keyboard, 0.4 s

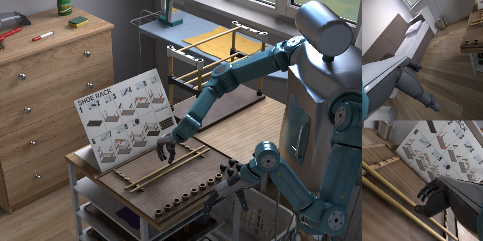R -54 1308 1853, 0 100 0, -69 0 73, 20, tips 14 30 124, 23 64 126, 7 64 125. L 137 1128 1335, 0 100 0, 98 0 17, 96, tips 15 12 123, 21 -106 124, 4 -106 125. Base. Camera 1362, 0 52 85, 100 0 0

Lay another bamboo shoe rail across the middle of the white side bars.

R> a1 f23 w1 x3 thumb 1 2 1 index 0 -3 0 middle 0 -3 0
